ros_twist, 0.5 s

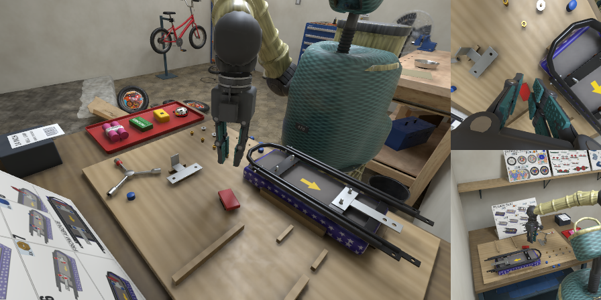R 683 113 116, 4 7 -100, -56 83 3, 22. Camera 978 428 415, -55 -62 -56, -77 64 5

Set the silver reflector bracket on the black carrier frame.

twist: {linear: {x: 0.084, y: -0.158, z: -0.019}, angular: {x: -0.07, y: 0.07, z: -0.66}}
gripper: {position: 0.022}
